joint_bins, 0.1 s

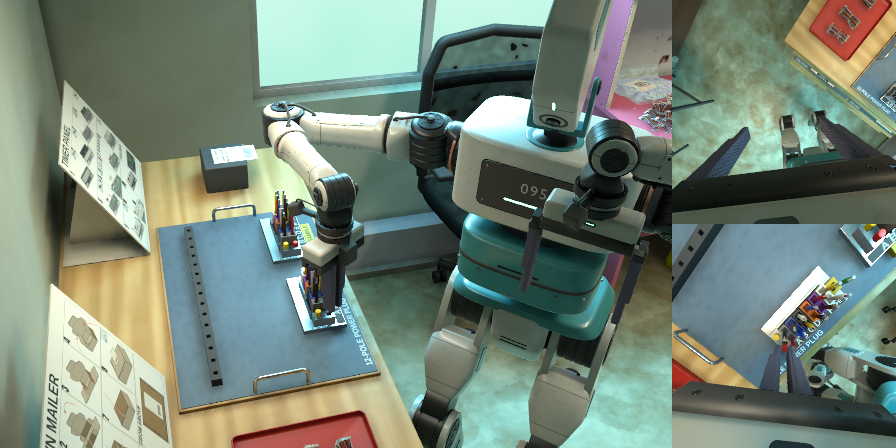R joints 78 78 -76 133 -91 93 -25, 321 -304 79, 0 0 -100, -99 16 0, 10. L joints 135 35 -98 106 -50 97 -109, 350 130 314, 0 0 -100, 0 -100 0, 128. Torso joints 310. Base. Camera 1253 233 1035, -71 -40 -58, -51 86 2

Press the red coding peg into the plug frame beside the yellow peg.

128 128 128 128 128 128 128 1 128 128 128 128 128 128 128 255 128 128 128 128
